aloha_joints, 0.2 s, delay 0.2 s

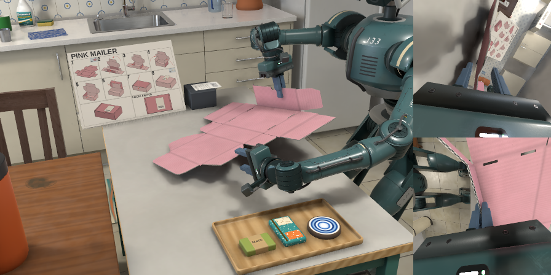R joints 87 23 -72 100 102 -100 -26, 392 -26 971, -17 17 -97, 95 28 -12, 3. L joints 60 39 -54 44 142 -75 7, 623 231 893, 25 -95 -21, 22 -16 96, 43. Torso joints 318. Base. Camera 1000 1309 1515, -22 -87 -43, -96 27 -4
[1.049, 0.673, -0.950, 0.775, 2.474, -1.301, 0.125, 0.39, 1.520, 0.409, -1.255, 1.751, 1.789, -1.741, -0.459, 0.02, 0.318, 0.000, 0.000, 0.000]

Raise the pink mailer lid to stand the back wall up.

[1.040, 0.558, -0.951, 0.787, 2.419, -1.193, 0.148, 0.23, 1.520, 0.409, -1.255, 1.750, 1.790, -1.740, -0.459, 0.00, 0.318, 0.000, 0.000, 0.000]
